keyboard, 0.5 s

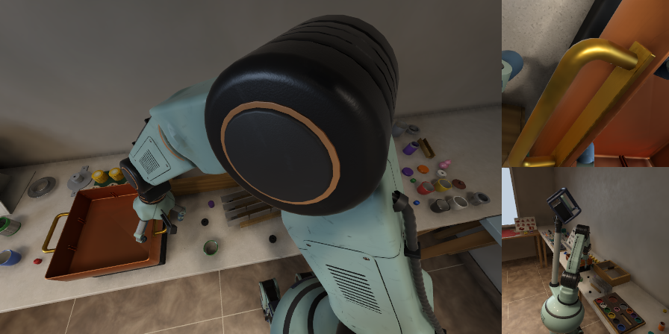R -276 554 201, -29 95 -6, -94 -30 -17, 108, tips 0 -62 147, 53 31 147, -53 31 147. Base. Head -10 55. Camera 674, 0 82 57, 100 0 0

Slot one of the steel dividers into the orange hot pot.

> a1 r6
